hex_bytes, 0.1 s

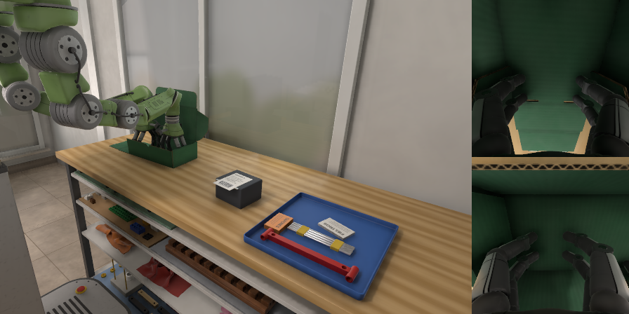R -271 483 1276, -1 100 0, -84 -1 54, 40, tips 19 -28 147, 18 28 146, -18 28 146, -18 -28 146. L -417 490 1372, 0 100 0, -54 0 -84, 79, tips 18 48 146, 18 -48 147, -18 -48 146, -18 48 147. Base. Camera 508, 1 36 93, 100 -3 0

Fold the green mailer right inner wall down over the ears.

7F9806836800800800AEF8008008008008008008008008008008008007FD80E7E57F4835801471800800800800800800800800800800800800800800800
